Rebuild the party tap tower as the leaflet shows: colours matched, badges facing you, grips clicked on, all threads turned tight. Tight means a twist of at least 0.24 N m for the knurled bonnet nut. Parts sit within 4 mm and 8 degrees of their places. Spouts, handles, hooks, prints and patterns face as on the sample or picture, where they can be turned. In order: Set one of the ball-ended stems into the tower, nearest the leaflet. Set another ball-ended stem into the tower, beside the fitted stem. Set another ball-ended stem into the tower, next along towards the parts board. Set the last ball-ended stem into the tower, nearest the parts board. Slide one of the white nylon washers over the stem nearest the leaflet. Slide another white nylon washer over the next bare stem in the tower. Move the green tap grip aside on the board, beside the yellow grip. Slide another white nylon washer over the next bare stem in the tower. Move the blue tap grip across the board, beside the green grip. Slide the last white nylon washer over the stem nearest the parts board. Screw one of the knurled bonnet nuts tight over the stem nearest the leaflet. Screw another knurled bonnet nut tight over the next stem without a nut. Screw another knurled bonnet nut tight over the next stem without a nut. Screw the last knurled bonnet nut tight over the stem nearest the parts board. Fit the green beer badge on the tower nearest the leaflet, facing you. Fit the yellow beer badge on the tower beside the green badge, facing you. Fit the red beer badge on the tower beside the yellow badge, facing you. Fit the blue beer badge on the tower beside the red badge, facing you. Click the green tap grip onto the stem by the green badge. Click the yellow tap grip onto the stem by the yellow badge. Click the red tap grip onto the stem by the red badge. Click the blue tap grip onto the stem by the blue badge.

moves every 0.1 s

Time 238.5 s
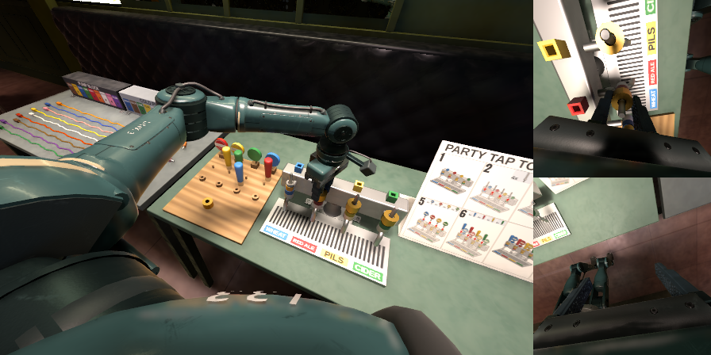C545 R613556244500600500586500449110e613512170 L534614347500600500419500441034e460552341 E532545

L500499500500557500500
L500499500500557500500
L500499500500557500500e502494501
L500499500500557500500
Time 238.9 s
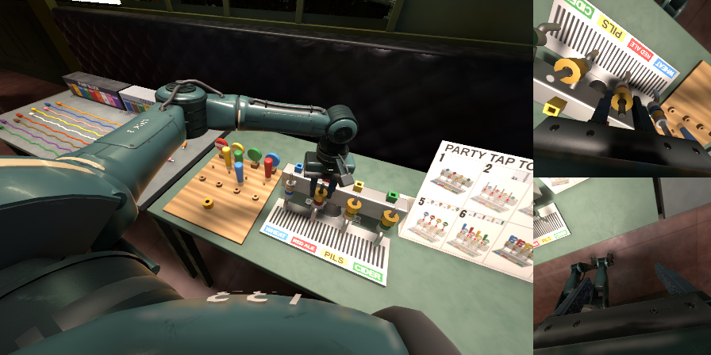C545 R613556244500600500586500449110e613512170 L534614347500600500400500509034e460550342 E532545

L500499500500556500500
L500499500500556500500
L500499500500556500500
L500499500500557500500e500497500
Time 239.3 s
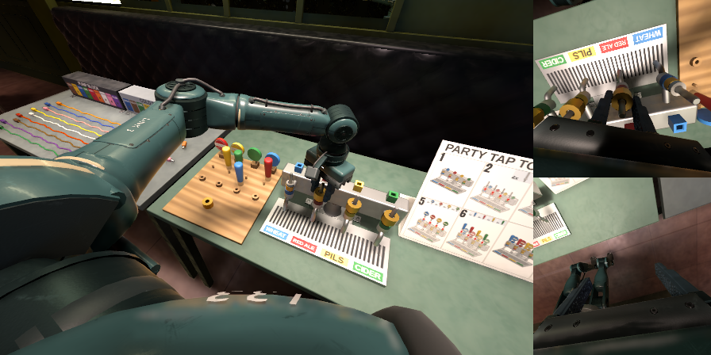C545 R613556244500600500586500449110e613512170 L534613347499600500447500585034e460549342 E532545

L500499500500545500500
L500499500500523500500
hold
hold
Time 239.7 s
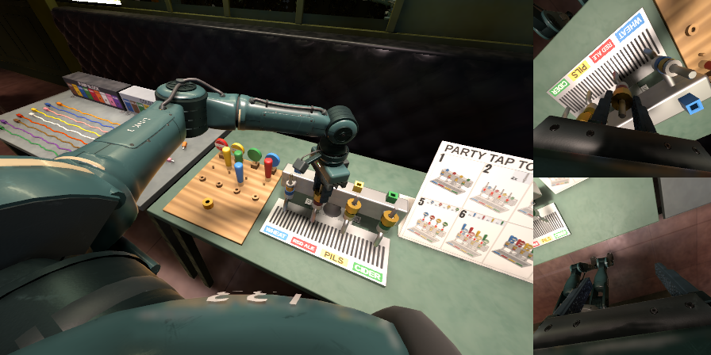C545 R613556244500600500586500449110e613512170 L534614347499600500474500596034e460549342 E532545

L500499500500501500510
L500499500500501500508
hold
hold
